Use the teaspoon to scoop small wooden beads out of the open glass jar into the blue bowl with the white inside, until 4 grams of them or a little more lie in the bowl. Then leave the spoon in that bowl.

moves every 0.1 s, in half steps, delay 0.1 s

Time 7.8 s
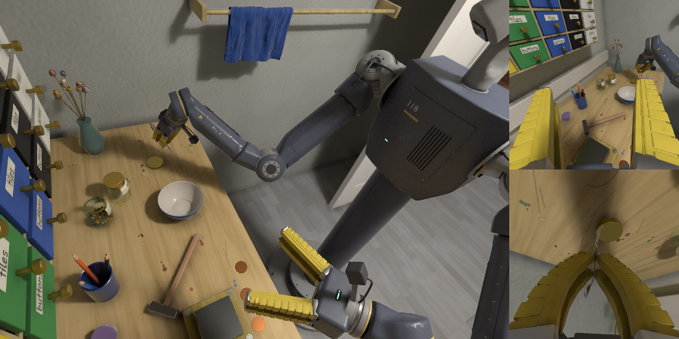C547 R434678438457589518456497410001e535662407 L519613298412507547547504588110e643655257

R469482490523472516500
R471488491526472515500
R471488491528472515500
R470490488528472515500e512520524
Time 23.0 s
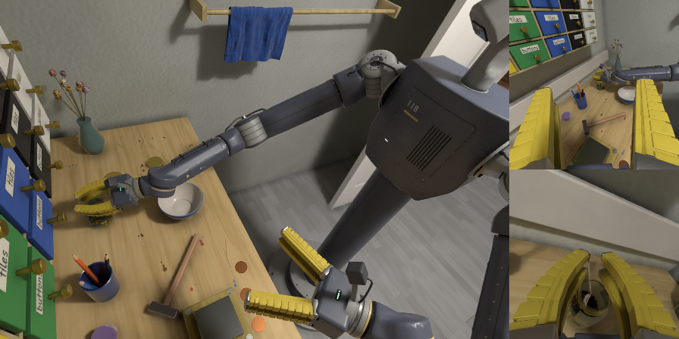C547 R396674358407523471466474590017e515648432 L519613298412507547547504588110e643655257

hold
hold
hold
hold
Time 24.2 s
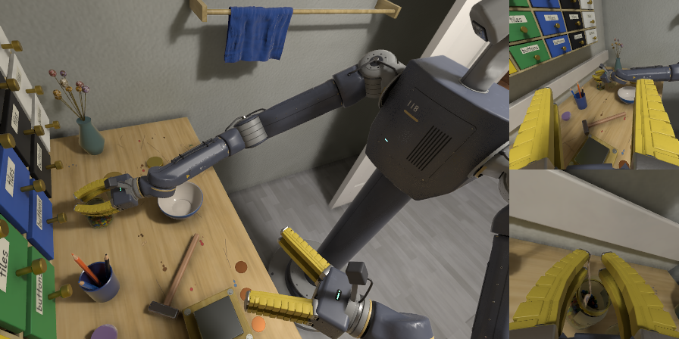C547 R396674358407523471466474590017e515648432 L519613298412507547547504588110e643655257

hold
hold
hold
hold
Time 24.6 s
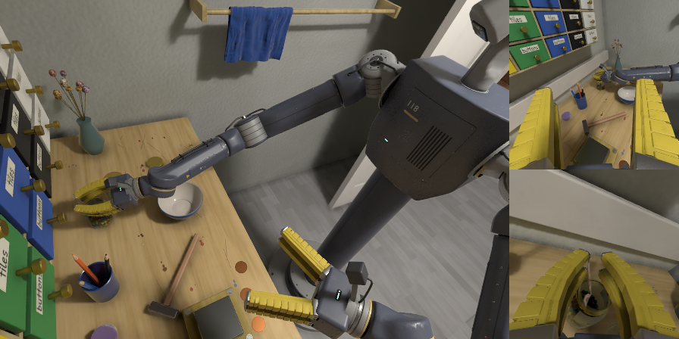C547 R396674358407523471466474590017e515648432 L519613298412507547547504588110e643655257

hold
hold
hold
hold
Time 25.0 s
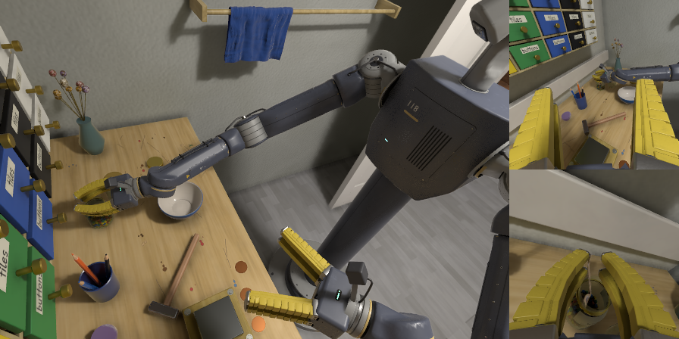C547 R396674358407523471466474590017e515648432 L519613298412507547547504588110e643655257

hold
hold
R498500498
R499500496500500500483
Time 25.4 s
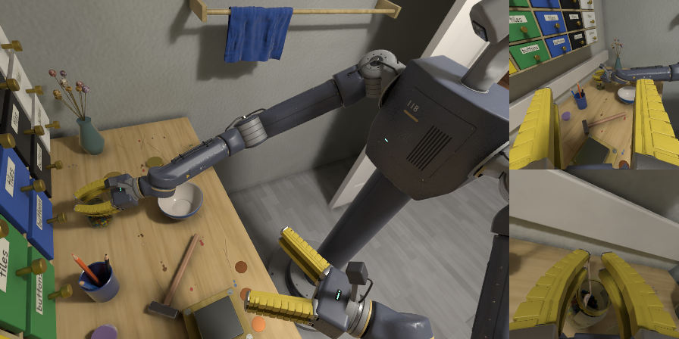C547 R396674358407523471466474590017e515648432 L519613298412507547547504588110e643655257

hold
hold
hold
hold
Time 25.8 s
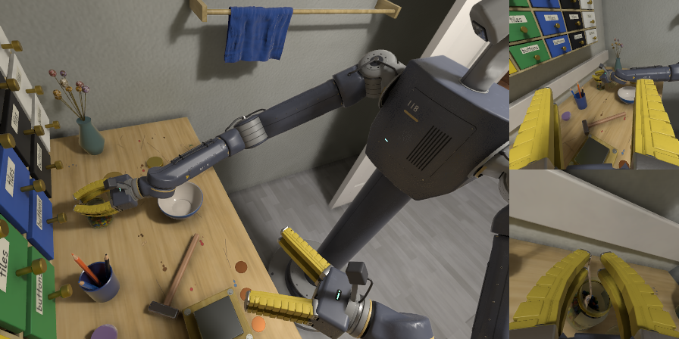C547 R396674357407523471466474590010e515648431 L519613298412507547547504588110e643655257

hold
hold
hold
hold
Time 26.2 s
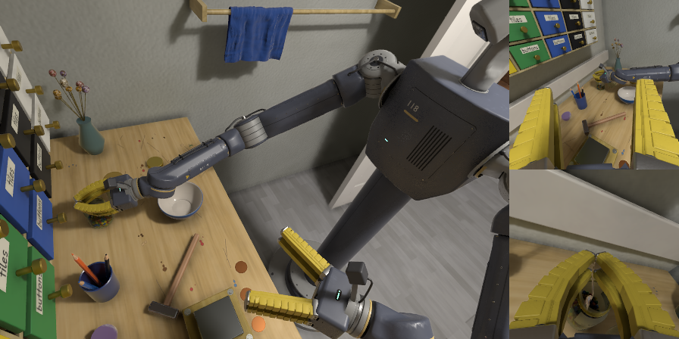C547 R396674357407523471466474590000e515648431 L519613298412507547547504588110e643655257

hold
hold
hold
hold
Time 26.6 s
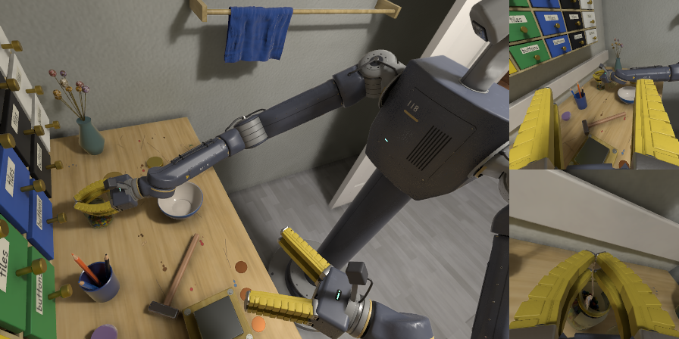C547 R396674357407523471466474590000e515648431 L519613298412507547547504588110e643655257

hold
hold
hold
hold
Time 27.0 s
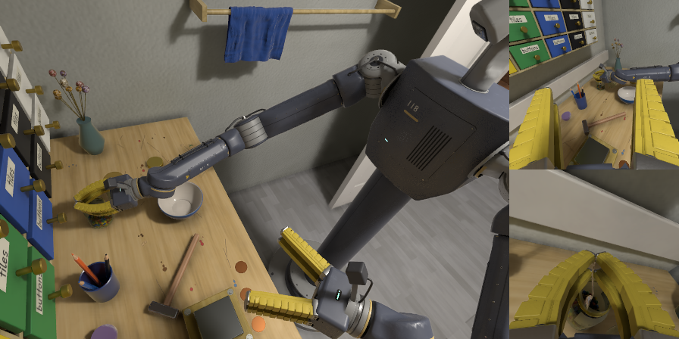C547 R396674357407523471466474590000e515648431 L519613298412507547547504588110e643655257

hold
hold
hold
hold
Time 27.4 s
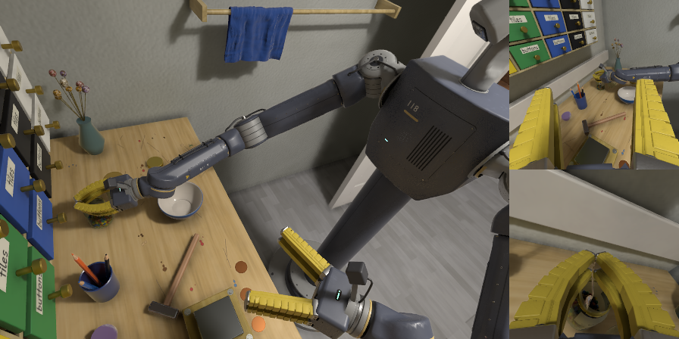C547 R396674357407523471466474590000e515648431 L519613298412507547547504588110e643655257

hold
hold
hold
hold
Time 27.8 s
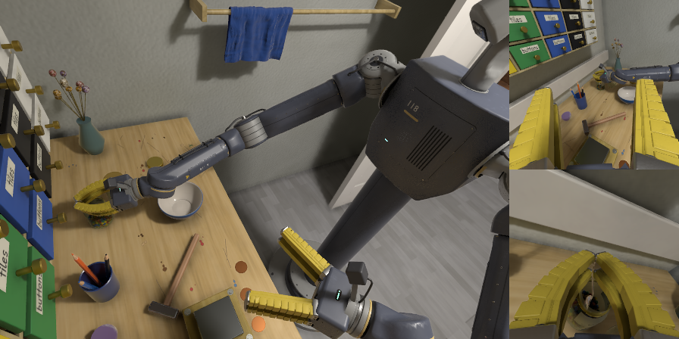C547 R396674357407523471466474590000e515648431 L519613298412507547547504588110e643655257

hold
hold
hold
hold
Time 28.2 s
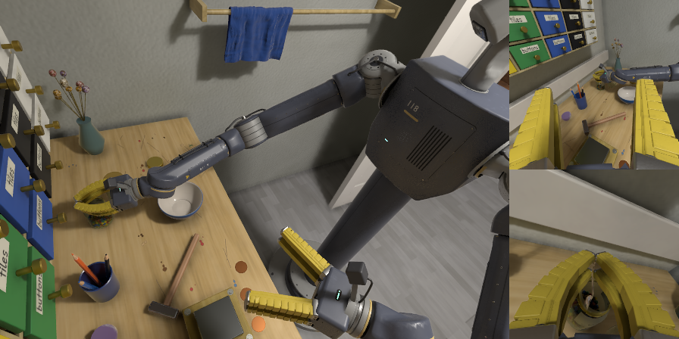C547 R396674357407523471466474590000e515648431 L519613298412507547547504588110e643655257

hold
hold
hold
hold
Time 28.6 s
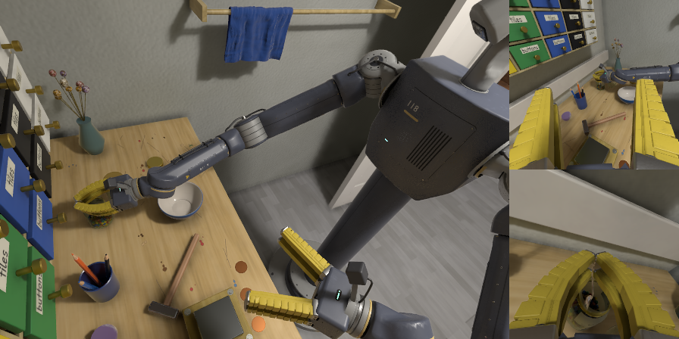C547 R396674357407523471466474590000e515648431 L519613298412507547547504588110e643655257

hold
hold
hold
hold
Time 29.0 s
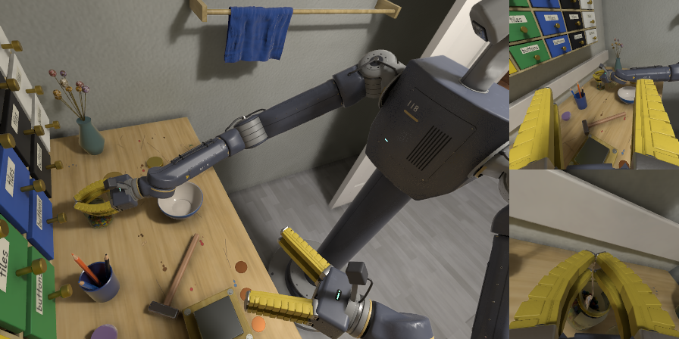C547 R396674357407523471466474590000e515648431 L519613298412507547547504588110e643655257

hold
hold
hold
hold
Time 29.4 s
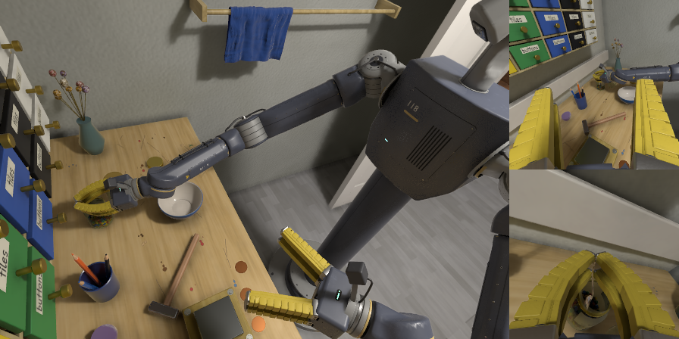C547 R396674357407523471466474590000e515648431 L519613298412507547547504588110e643655257

hold
hold
hold
hold
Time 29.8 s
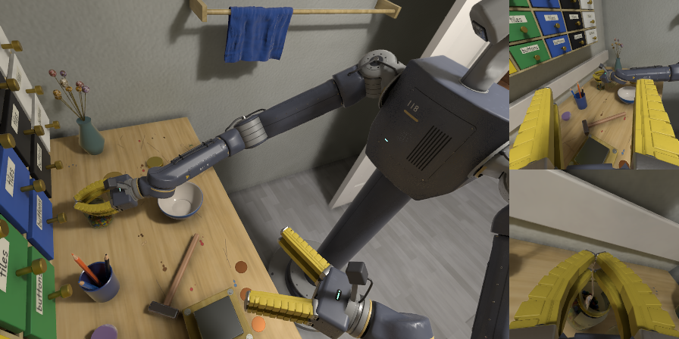C547 R396674357407523471466474590000e515648431 L519613298412507547547504588110e643655257

hold
hold
hold
hold
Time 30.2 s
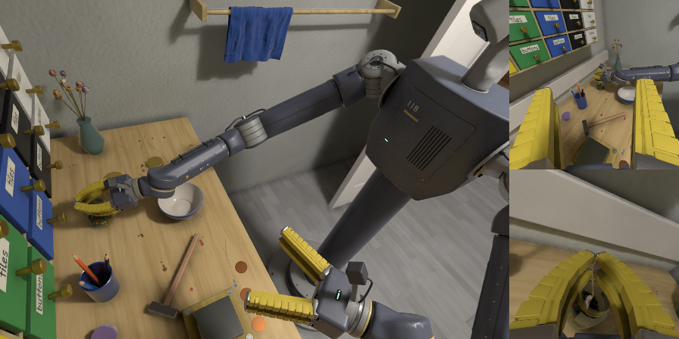C547 R396674357407523471466474590000e515648431 L519613298412507547547504588110e643655257

hold
hold
hold
hold
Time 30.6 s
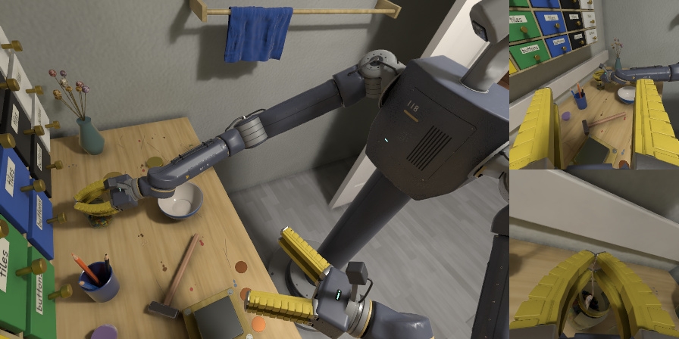C547 R396674357407523471466474590000e515648431 L519613298412507547547504588110e643655257

hold
hold
hold
hold
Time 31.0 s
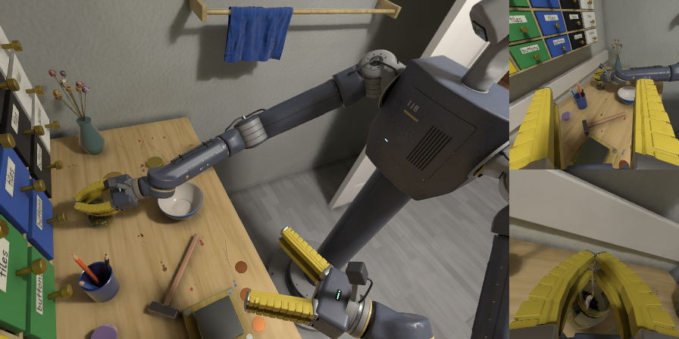C547 R396674357407523471466474590000e515648431 L519613298412507547547504588110e643655257

hold
hold
hold
hold
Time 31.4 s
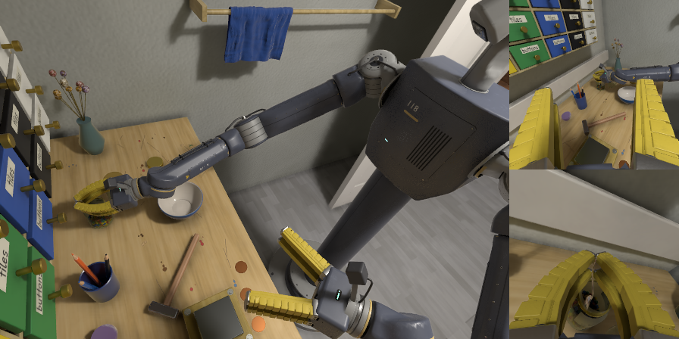C547 R396674357407523471466474590000e515648431 L519613298412507547547504588110e643655257

hold
hold
hold
hold
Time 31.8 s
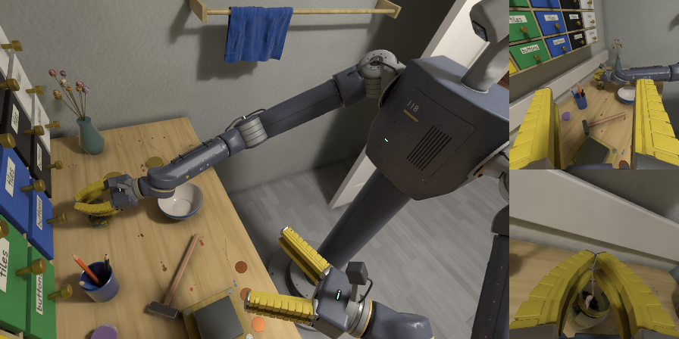C547 R396674357407523471466474590000e515648431 L519613298412507547547504588110e643655257

hold
hold
hold
hold
